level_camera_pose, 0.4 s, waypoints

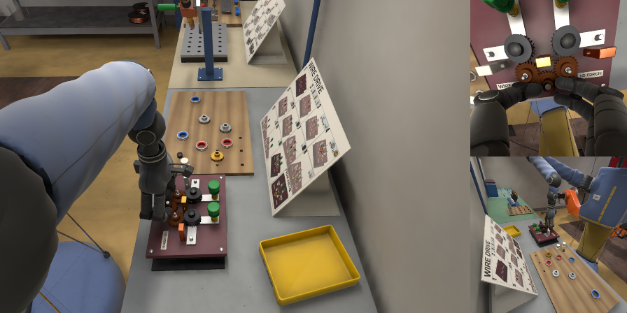R -175 660 479, -1 100 0, -17 0 -99, 19, tips 0 -21 159, 15 20 160, -15 20 160. Base. Camera 730, 0 71 71, 100 -1 0
R456665370499600500483500401019t500500500i500500500m500500500 B500500500

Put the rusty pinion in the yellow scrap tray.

R456666370500600500483500401008t500505500i500494500m500495500
